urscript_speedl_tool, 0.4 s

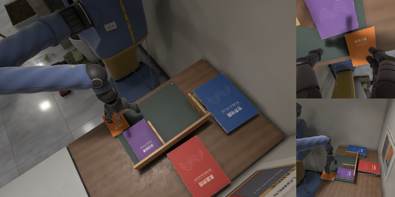R -225 903 341, 6 100 0, -97 6 -23, 134, tips 0 -79 177, 15 78 178, -15 77 178. Base. Camera 992, -9 90 43, 99 10 0

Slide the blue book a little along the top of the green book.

speedl(in_tool([-0.004, -0.258, -0.010, -0.01, 0.06, 1.38]), a=5)
rq_move(0)
set_thumb([0.000, -0.074, -0.048])
set_index([0.000, 0.077, -0.045])
set_middle([0.000, 0.089, -0.047])
set_base([0.000, 0.000, -0.003])
